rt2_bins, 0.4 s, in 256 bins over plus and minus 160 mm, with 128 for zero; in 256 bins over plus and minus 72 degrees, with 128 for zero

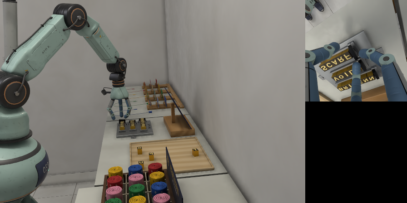R 347 404 862, 0 1 -100, 86 51 1, 38, tips 0 -43 147, 13 7 147, -19 12 147. Base. Camera 403 -1138 1326, 6 96 -25, 99 -8 -6

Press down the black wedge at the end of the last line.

0 128 128 128 128 128 128 237 128 142 130 126 127 128 135 124 128 128 128 128
